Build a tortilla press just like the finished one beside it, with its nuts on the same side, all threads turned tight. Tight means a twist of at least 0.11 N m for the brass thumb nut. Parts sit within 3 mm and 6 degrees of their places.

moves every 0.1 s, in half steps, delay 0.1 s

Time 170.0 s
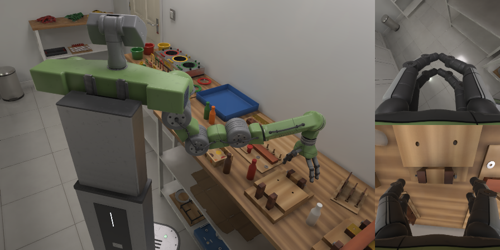C536 R635716462505600492445509583126t518426647i518574647m482574647r482426647e556668464 L364697587479571568593535492000t518509645i518496646m482494646r482507646e392711497

hold
R496480516502490499500t500503500i500497500m500497500r500502500 L501498521
R493462539504478500500t500509500i500491500m500492500r500508500 L499496545r500496498
R485456572507458500500t500511500i500488500m500489500r500511500 L477486558
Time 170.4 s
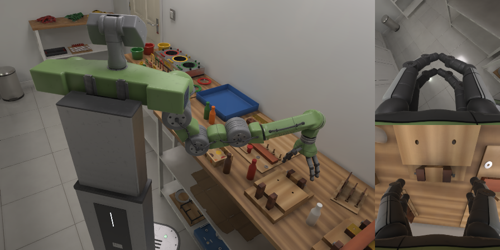C536 R635712466506600494439508579124t518430647i518570647m482570647r482430647e556666465 L364696592479570568593535492000t518509645i518496646m482494646r482506646e391710501

R476462600511442498500t500510499i500490499m500490499r500510499 L447474552
R468468614512434497500t500507500m500495500r500505500 L424466517r500496499
R464472612511434496500t500509502i500483502m500483502r500518502 L411464476
R459478606511434496500t500495500i500499500m500499500r500501500 L410466447
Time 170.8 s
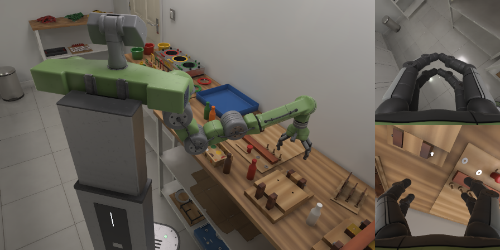C536 R628705493508600505408506539095t518443648i518554648m482555648r482446648e551664472 L347689595480571568593535491000t518509645i518496646m482493646r482506646e384704509

R455482604512432493500t500498499i500500499m500500499r500500499 L416468434
R450484604511432491500t500500498 L422472428
R446486604512434488500t500520501i500472499m500472499r500528499 L429478424e471488478
R441486600511434487500t500502500i500501500m500500499r500499500 L438484423
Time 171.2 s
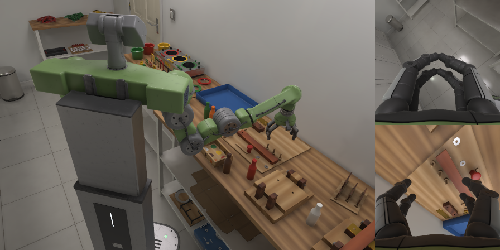C536 R619702512510598516401510496091t518445647i518552647m482553647r482447647e544666478 L334684582480570568593535492000t518509645i518496646m482493646r482506646e377701504

R436488596510434485500e463526520 L449488426498498501500
R433488591510436482500m500515499r500485499 L467492441
R430492586509436480500 L483496456r500497498
R426492583508436479500 L493498476
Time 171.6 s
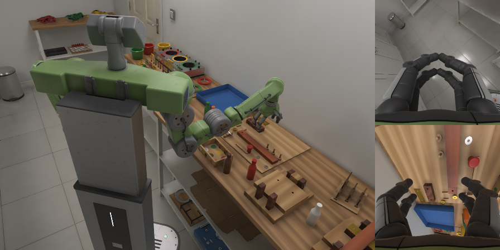C536 R603700535512595529420527447099t518442647i518557647m482557647r482442647e535671483 L326682568479571568593535492000t518509645i518496646m482493646r482506646e376700499

R421492582508436479500
R418492577509438476500
R415494572510438473500
R412496567509438472500
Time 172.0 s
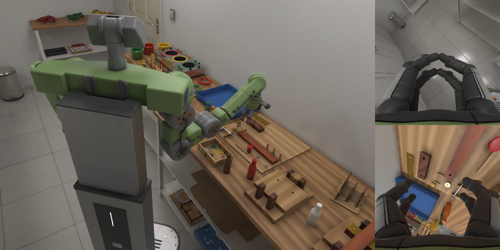C536 R587699551514591539453541422100t518442647i518558647m482558647r482442647e524676484 L326682568479571567593535492000t518509645i518496646m482494646r482507646e376700498

R410494560508438470500
R408496557508440470500
R406498554507442468500
R403498548507442465500
